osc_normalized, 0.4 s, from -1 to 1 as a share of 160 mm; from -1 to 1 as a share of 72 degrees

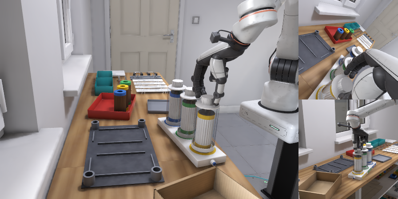R 534 115 230, -1 0 -100, 4 -100 0, 57, tips 21 27 177, 33 105 178, 9 105 178, -14 58 93, -31 56 83. Base. Camera 1004 760 484, -35 -87 -33, -93 37 3

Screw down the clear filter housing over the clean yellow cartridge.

[-0.006, -0.009, -0.005, 0.002, 0.005, 0.620, 0.16, 0.000, 0.000, 0.000, 0.000, 0.000, 0.000, 0.000, 0.000, 0.000, 0.000, 0.000, 0.000, 0.004, -0.001, 0.008, 0.000, 0.000, 0.000]
